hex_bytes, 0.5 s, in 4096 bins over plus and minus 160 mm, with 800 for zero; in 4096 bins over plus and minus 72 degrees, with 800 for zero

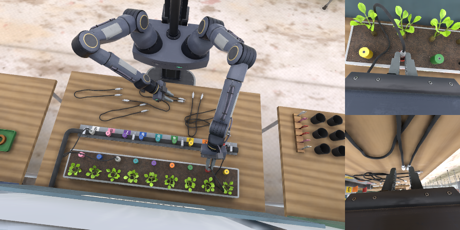R 43 1114 523, 70 71 -8, 10 0 99, 27. L 227 1020 115, -6 77 -63, -100 1 10, 10. Base. Camera 1957, 4 94 35, 100 -5 0

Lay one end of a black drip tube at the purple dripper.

86580594A7F18007FAD43800800800800800800C79800800800
